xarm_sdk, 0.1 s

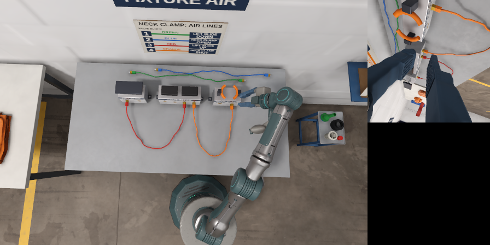R 579 -345 272, 31 41 -86, -91 40 -13, 24. Base. Camera 419 13 1310, 16 -6 -99, -33 -94 0
arm.set_servo_cartesian([579.2, -344.6, 272.2, -171.1, 29.9, -109.4])
arm.set_gripper_position(228)
base.move(0.0, 0.0, 0.0)

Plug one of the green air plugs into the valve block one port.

arm.set_servo_cartesian([579.0, -344.9, 272.2, -171.2, 30.0, -109.3])
base.move(17.9, -50.4, 0.0)
